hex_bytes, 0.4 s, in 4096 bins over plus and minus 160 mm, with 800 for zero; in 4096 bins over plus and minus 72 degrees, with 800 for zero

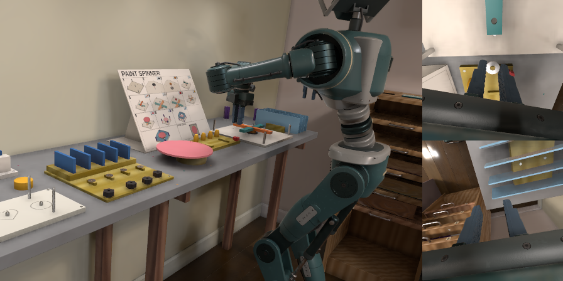R 487 209 1798, 0 100 0, -82 0 57, 33. L 139 308 1529, 0 100 0, 64 0 -76, 20. Base. Camera 389, 3 25 97, 99 -10 0

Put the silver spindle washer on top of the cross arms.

800800800800800800B2EC806FC7D3800800800E76800800800
